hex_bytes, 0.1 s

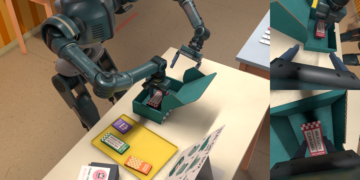R 75 1127 1171, 0 100 0, -84 0 54, 55. L 199 1060 1287, -48 73 -48, -78 -11 61, 104. Base. Camera 1179, -2 68 74, 100 3 0

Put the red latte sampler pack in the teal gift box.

8017F586D8008008008688008008008008008000E6800800800
